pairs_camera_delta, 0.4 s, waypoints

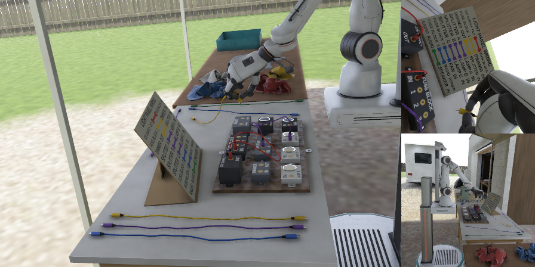R 143 -135 1643, -12 67 73, -95 13 -28, 0, tips 25 52 154, 26 77 157, 9 64 89, -14 61 79, -31 59 72. Base. Camera 687, -11 -93 -36

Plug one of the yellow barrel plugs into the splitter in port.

position x=+74 y=+108 z=-69 rotation rx=+8.9 ry=+2.9 rz=-1.2 grip=+1 thumb thumb_x=+1 thumb_y=+11 thumb_z=-5 index index_x=+2 index_y=-10 index_z=-5 middle middle_x=+0 middle_y=+0 middle_z=+0 ring ring_x=-1 ring_y=+0 ring_z=+0 little little_x=+1 little_y=+0 little_z=+0
